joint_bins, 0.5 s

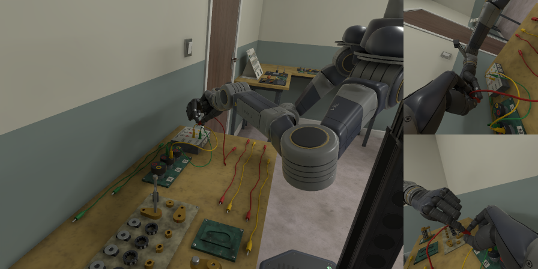R joints -3 40 -6 56 87 -74 -33, 554 74 994, -34 82 -46, 70 55 45, 1, tips 16 34 124, 16 56 125, 6 45 62, -11 43 56, -22 42 51. L joints 58 71 -91 106 78 -30 -43, 532 84 1014, 59 -17 -79, -15 94 -31, 0, tips 15 -36 124, 16 -55 126, 6 -43 72, -10 -40 63, -21 -39 57. Torso joints 601. Base. Camera 268 914 1333, 28 -87 -40, -94 -33 6

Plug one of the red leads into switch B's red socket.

128 128 128 128 128 128 128 0 128 128 128 128 128 128 128 128 128 128 128 128 128 128 128 128 128 128 128 128 128 128 2 129 126 128 128 129 128 128 128 124 128 127 125 128 127 125 128 128 128 128
